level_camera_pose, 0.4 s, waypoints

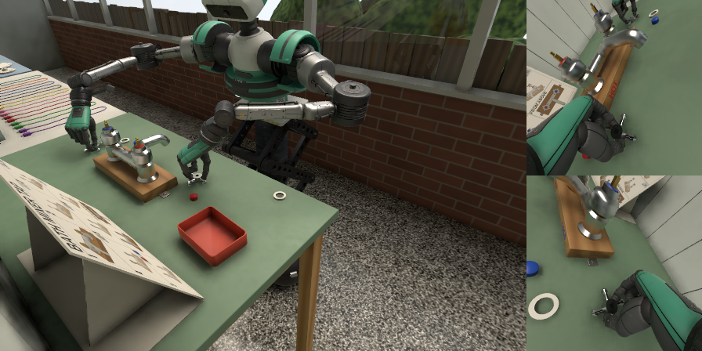R -620 515 972, 0 100 1, 6 1 -100, 11, tips 15 28 124, 16 64 125, 7 45 65, -10 42 58, -21 41 53. L -215 515 757, 1 100 -1, 100 -1 7, 11, tips 15 -27 124, 15 -63 125, 6 -44 65, -10 -43 57, -21 -42 52. Base. Camera 1380, -2 56 83, 100 4 0
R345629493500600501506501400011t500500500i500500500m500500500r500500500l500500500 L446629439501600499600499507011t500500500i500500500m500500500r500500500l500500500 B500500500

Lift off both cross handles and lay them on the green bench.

R345629493500600501506501400012t500499500i500501500 L446629439501600499600499507012t500501500i500499500l500501501
